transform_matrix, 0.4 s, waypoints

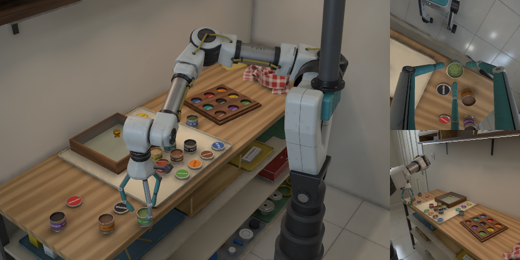R 435 276 51, 0 0 -100, 20 98 0, 63, tips 0 -37 199, 34 19 199, -33 19 199. Base. Camera -213 1184 1047, 39 -75 -54, -89 -46 0
matrix: -0.980 0.199 0.004 0.435 0.199 0.980 -0.002 0.276 -0.005 -0.001 -1.000 0.051; gripper: 0.063; thumb: 0.000 -0.037 0.199; index: 0.034 0.019 0.199; middle: -0.033 0.019 0.199
base: 0.000 0.000 0.000

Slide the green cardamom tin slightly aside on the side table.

matrix: -0.981 0.196 0.003 0.435 0.196 0.981 0.001 0.275 -0.003 0.001 -1.000 0.036; gripper: 0.050; thumb: 0.000 -0.030 0.199; index: 0.027 0.016 0.199; middle: -0.027 0.016 0.199
